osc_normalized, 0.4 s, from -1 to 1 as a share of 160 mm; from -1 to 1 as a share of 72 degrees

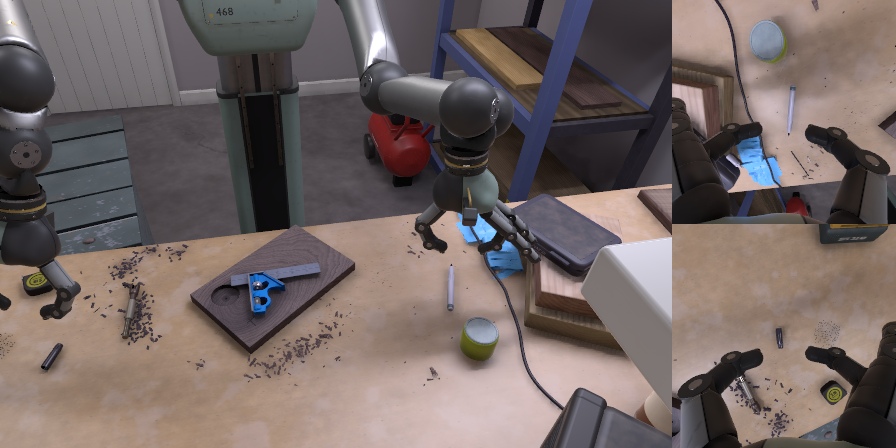R 734 -360 109, 29 -23 -93, -33 -94 13, 44, tips 0 -32 130, 23 102 129, 0 30 131, -23 103 129. L 726 276 108, 16 8 -98, -38 -91 -14, 45, tips 0 32 130, 23 -103 129, 0 -31 132, -23 -102 129. Camera 1225 -21 632, -75 14 -65, 18 98 0

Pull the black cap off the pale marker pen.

[0.000, 0.003, 0.015, 0.000, 0.000, 0.000, -0.26, 0.000, -0.084, 0.074, 0.000, 0.000, 0.000, 0.000, 0.086, 0.072, 0.000, 0.000, 0.000, 0.003, -0.001, 0.014, 0.000, 0.000, 0.000, -0.24, 0.000, 0.078, 0.066, 0.000, 0.000, 0.000, 0.000, -0.087, 0.066, 0.000, 0.000, 0.000]
